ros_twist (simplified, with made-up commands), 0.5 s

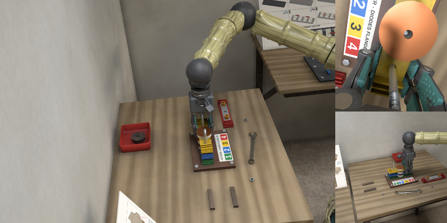R 740 -187 60, 2 3 -100, 98 -21 1, 38. Camera 1057 947 951, -14 -82 -56, -96 24 -11

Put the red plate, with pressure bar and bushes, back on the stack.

twist: {linear: {x: 0.001, y: 0.000, z: 0.009}, angular: {x: 0.00, y: 0.00, z: 0.00}}
gripper: {position: 0.052}
